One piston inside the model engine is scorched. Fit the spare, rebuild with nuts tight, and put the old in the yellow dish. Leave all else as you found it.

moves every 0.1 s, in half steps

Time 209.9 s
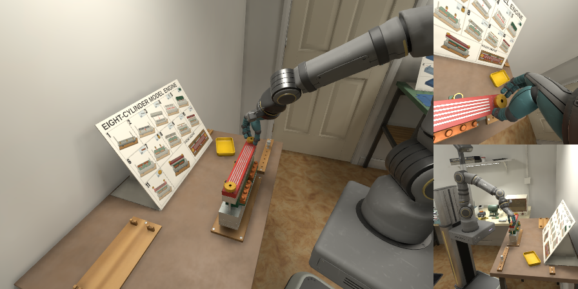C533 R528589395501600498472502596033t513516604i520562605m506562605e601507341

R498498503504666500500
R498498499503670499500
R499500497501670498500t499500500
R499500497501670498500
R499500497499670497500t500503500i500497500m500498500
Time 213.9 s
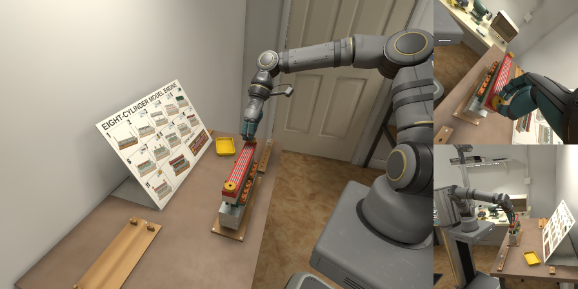C533 R527586395499600500454500411014t511527603i520553604m505555604e607529387

R500514504501330498500t503510498i499495499m500495499
R500514504501348498500t502509498m500496499
R501514505499394497500t502502499i499500500m500500499
R501514505499440497500t501493501i500506501m500505500
Rt501488502i500509501m500507501
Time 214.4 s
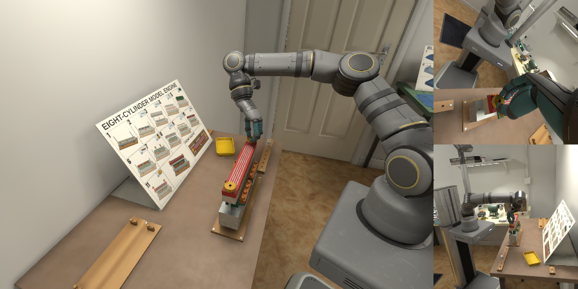C533 R527586395500600500540500408015t512528603i519554604m505556604e588540392

Rt501487502i501509501m500507501
Rt501484503i501507501
Rt502483502i500502500
Rt502481502
Rt502479502i500499500
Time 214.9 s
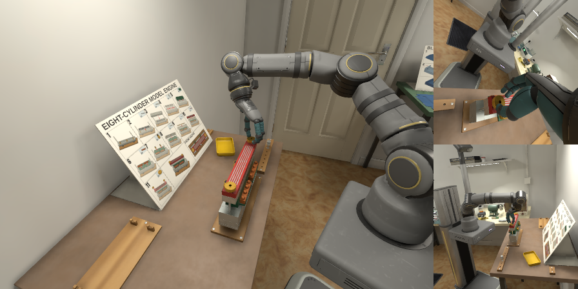C533 R528587394499600500544501410025t512525602i520563605m505563605e587540392

R498512508498520499500t502478503
R498512508498566499500t503477503e545484503
R498512508498614499500t503476502e582464499
R501502503498646499500t500498500e611442484
R503496499498662499500t498510500
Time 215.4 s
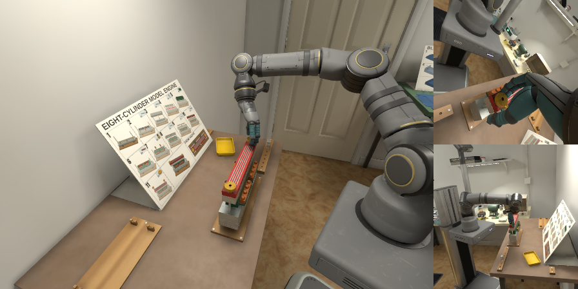C533 R527588395500600501501501400047t515504605i520563605m505563605e596536392

R502496501497668501500t498512500
R500498500497672501500e605400404
R500498500499672502500
R502500501499670502500
R501502503499662502500
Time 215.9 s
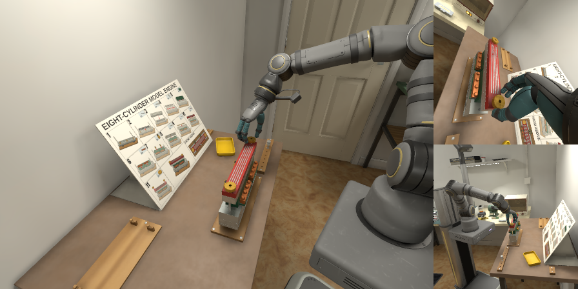C533 R527587395500600501417501445035t513515605i520563605m505563605e615518374

R504506505499652502500e479424330
R504510505498634499500e470450357
R502512504498616499500e471470392
R501512503497604501500e472484421
R500508500499598502500
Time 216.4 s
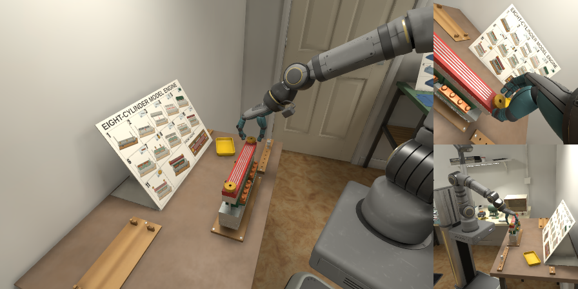C533 R528587395501600500409501541035t513515605i520563605m505563605e611507347

R498504499499596502500
R498502499500598500500
R496500502502602501500
R497498505502620501500
R497496505503640502500
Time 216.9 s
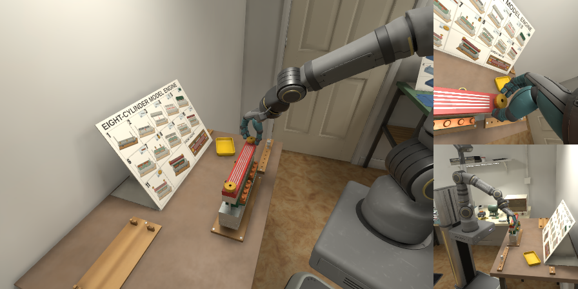C533 R528588395501600499446502584035t513515605i520563605m505563605e604506341

R498496503503656502500
R498496503504666500500
R500498500503670499500
R499500497501670498500e359552510
R499500497501670498500
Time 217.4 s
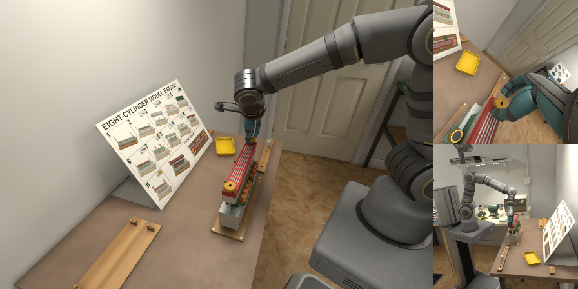C533 R528588396499600500555501584035t513515605i520563605m505563605e582511343

R498500496501670498500t500502500i500498500m500498500
R498500496501670498500t500505500i500495500m500495500
R498500496498664499500i500495500
R498500499498622499500t500505500i500495500m500495500
R498498499497574501500t500505500i500495500m500495500
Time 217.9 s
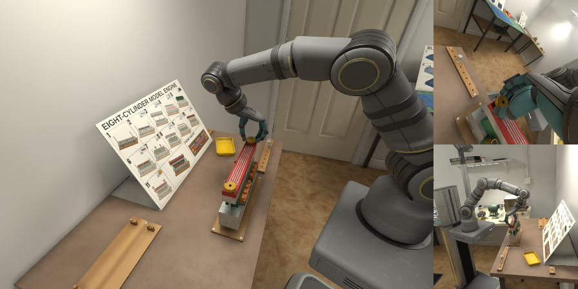C533 R528588395500600501600500491026t513520605i520557605m505558605e563524350

Rt500501500i500499500m500499500
Rt500505498i500498499m500497498
Rt501510497i499496499m500495498
Rt501511497i499495498
R500498500500494500500t501512497i499494498m499493498
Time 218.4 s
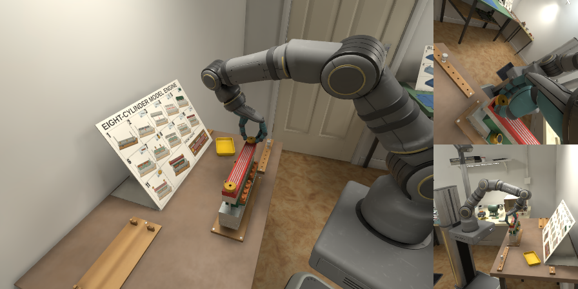C533 R527588395500600500597500477022t513523604i520556605m506558605e562526351

R500498500500456500500t501513496i499493498m499492497
R500498500500406500500
R500498500500366500500t501514496i499492498m500491497
R502498501500342500500t500514496
R502498501501334498500
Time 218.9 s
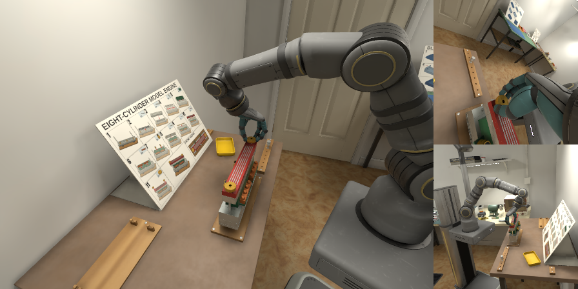C533 R527588395499600500595501532020t514523604i520555605m505557605e568519345

R502498501501330498500
R502498501501328498500
R502498501500328500500i499495499m500494498
R502498501500328500500
R502498501502330501500
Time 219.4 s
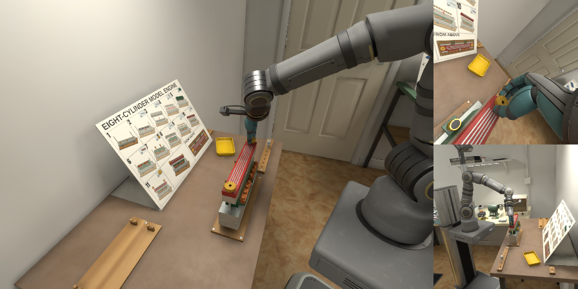C533 R527588395500600499523501597021t514521604i520553605m505555605e592508341

R503498502502348501500t498517495
R503498502502368501500
R502498504502388501500
R503498506502398504500
R503498506502402504500e532504533
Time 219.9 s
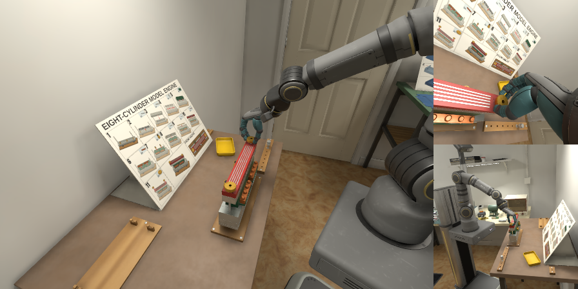C533 R527588394501600499436502577021t514522604i520554605m505556605e607506342

R502498508502404504500
R500498507502404504500e523510563
R499496509501396503500
R499496509501384503500t497515496i499493498e530534618
R498498508499370502500e531556648
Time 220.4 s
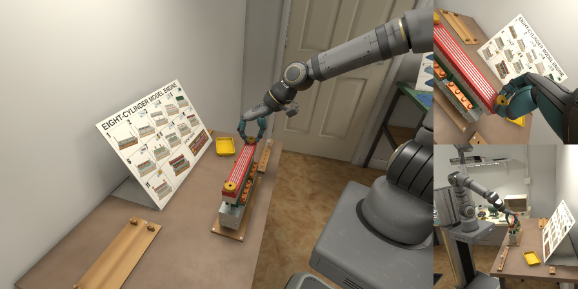C533 R527588394501600500401501514021t514522604i520555605m505556605e613509353

R498500508499354502500e518580671
R499504509500342500500e487598669
R500504507500334500500t497517494i499494498m500495498e451606654
R499506506500332500500
R499506506498332499500
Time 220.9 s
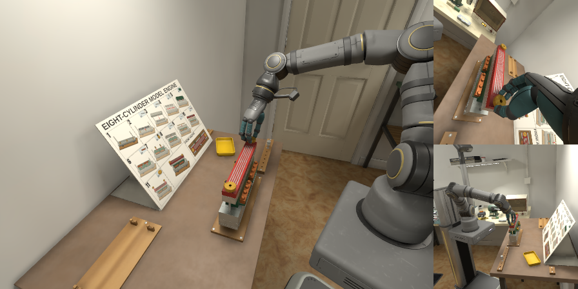C533 R528587395499600501436500423021t513523604i521556605m505556605e611525383

R498506503499330497500
R498506503501330498500t498514496i498491497e363578535
R498504503499348497500t499508498i499494499m500496499
R498502503499394497500t500501500i500499500m500499500
R499502502499440497500t501499500i500501500m500501500
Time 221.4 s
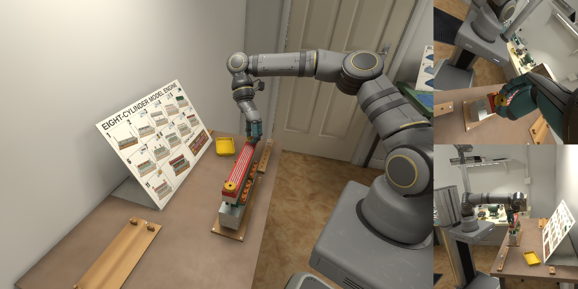C533 R527587395499600500533500406022t512523604i521557606m506558605e589540392

Rt500498500i500501500
Rt500498500i500502500m500501500
Rt500497500i500502500m500502500
Rt500495500i499505500m500505500
Ri499503500m500505500
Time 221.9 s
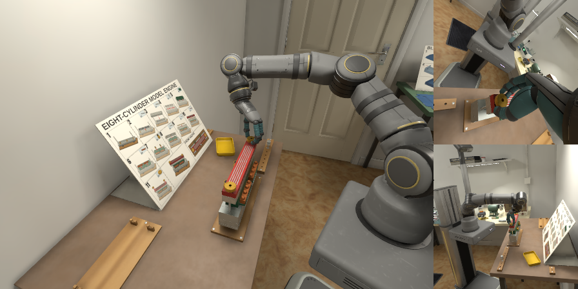C533 R527588395500600500543500410029t513519604i521561606m506561605e587541392

Rm500502500
R500500500500518500500
R500500500500564500500m500499500
R500498500500612500500e584462499
R501498503500646500500
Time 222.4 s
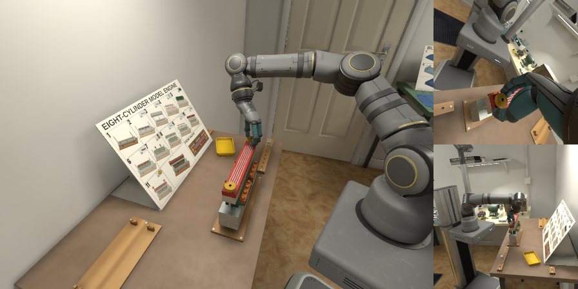C533 R527588395500600501521501402034t512516604i520563606m506563605e592539392

R502498501499662502500e625424462
R501498503497668501500t500500501
R502498501497672501500
R501498503497672501500e579392370
R502500501499670502500
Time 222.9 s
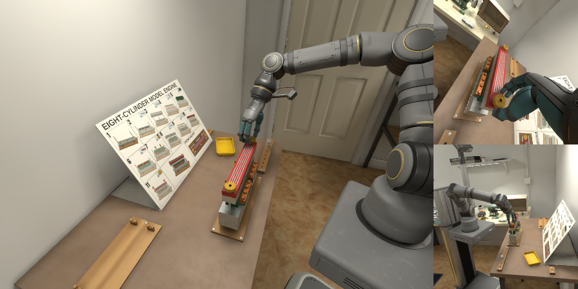C533 R527587395501600501423501436034t512516605i520563606m506563605e613522380

R501502503499662502500
R502506504499652502500e481422328
R504510505500634500500e471450360
R504512505498618499500e474470394
R501510503498606499500e474484422
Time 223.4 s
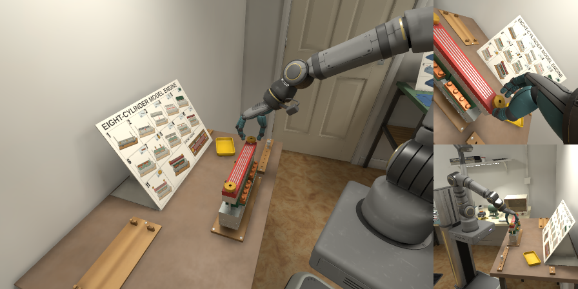C533 R528587395501600500404501528034t512516605i520563606m506563605e612508350

R500506500499600502500
R498504499499598502500
R497502501501598503500
R496500502502604501500
R495498504502622501500
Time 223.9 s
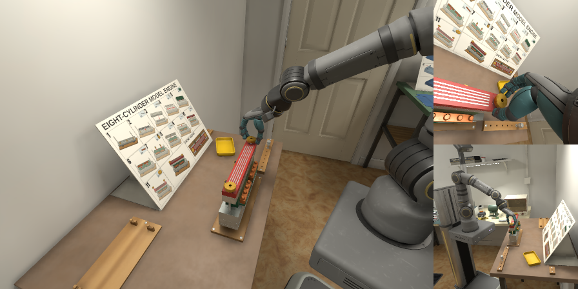C533 R528588395501600499441502581034t512516605i520563606m506563605e606506341

R497496505503642502500
R497496505503658502500
R499496502504666500500
R498498499503670499500
R499500497501670498500
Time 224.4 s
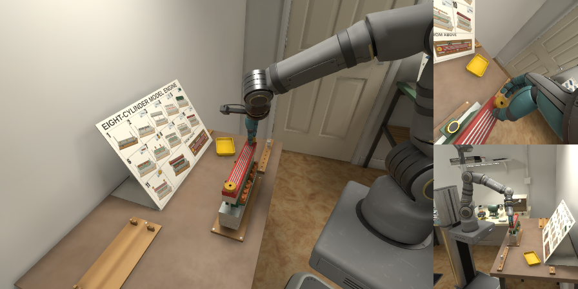C533 R527588396499600499536501593034t512516605i520563606m506563605e587509342

R499500497501670498500
R499500497499670497500t500504500i500495500m500497500
R499500497498670499500t500506500i500493500m500495500
R499500497498660499500t500506500i500493500m500495500
R498500499498618499500t500506499i500495499m500495500
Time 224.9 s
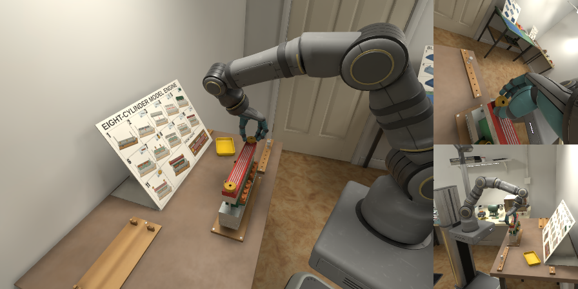C533 R528588395500600501600500508025t512520605i520556606m506559605e565522349

R498498499498570499500t500500499m500495500
Rt502507498i499496499m500497499
Rt502513497i499494499m499494498
Rt502517495i498492497m499492496
hold
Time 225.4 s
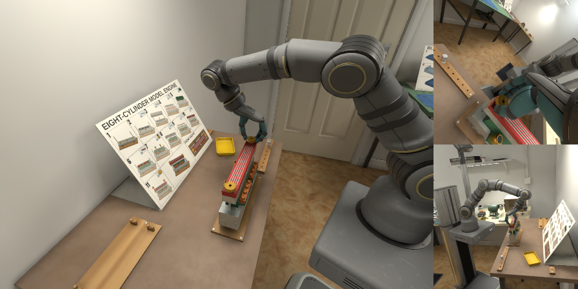C533 R527588395501600501597499477020t513523604i520554605m505558605e562525352

R498498499499492502500i498491498m500491497
R499498497499450502500t501515496i499491498
R501498498499402502500
R501498498499362502500
R500498500500340500500
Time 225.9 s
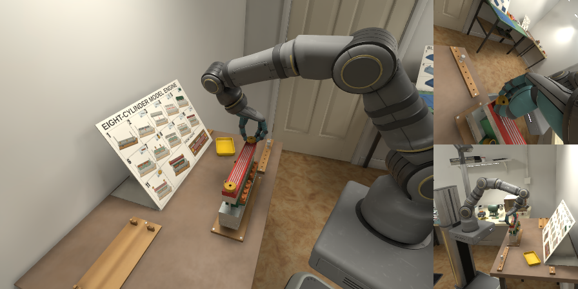C533 R527588395500600500599500514020t514523604i521553605m505557605e566521348

R500498500500330500500
R500498500501328498500t499517495m500493497
R501498498501326498500
R503498499501328498500
R503498499501328498500
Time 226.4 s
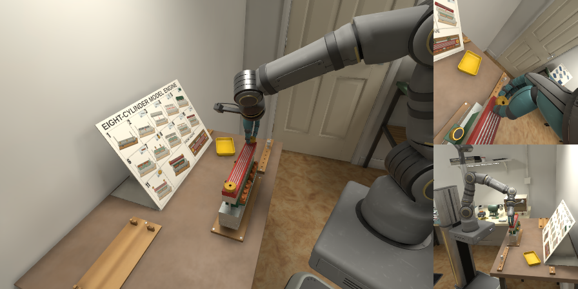C533 R527588395499600500532501595020t514522605i520552605m506556605e588509342

R504498500500332500500
R504498500502348501500t498518495i499495498m500495498
R503498502502370501500
R505498503502388501500e555500514
R503498506503398502500
